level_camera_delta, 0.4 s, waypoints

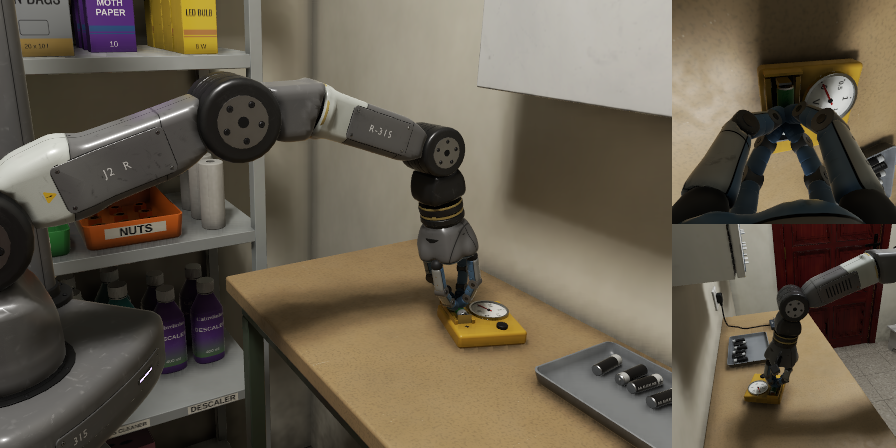R 180 390 802, 23 97 6, 79 -15 -60, 0, tips 0 -5 124, 8 0 123, 0 7 123, -8 0 124. Camera 1297, 1 33 94, 100 -2 0

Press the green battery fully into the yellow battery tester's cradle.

R528487483503500494500t500504497i494500497m500495497r506500496
